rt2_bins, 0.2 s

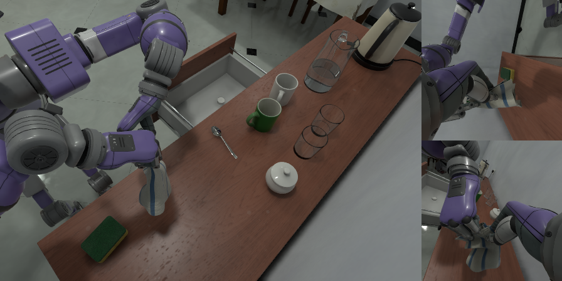R 494 202 1058, 6 16 -98, 41 89 17, 0, tips 15 35 125, 16 52 126, 7 45 64, -10 42 57. L 460 215 1019, 68 -21 -70, 31 95 1, 0, tips 15 -37 125, 17 -54 126, 6 -45 63, -10 -43 56. Camera 728 101 1545, -32 41 -85, 70 71 8

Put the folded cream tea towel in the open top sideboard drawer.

0 128 128 128 128 128 128 204 127 114 129 126 146 129 128 128 132 128 127 130 128 128 128 128 128 128 254 128 128 128 128 128 128 128 128 128 128 128 128
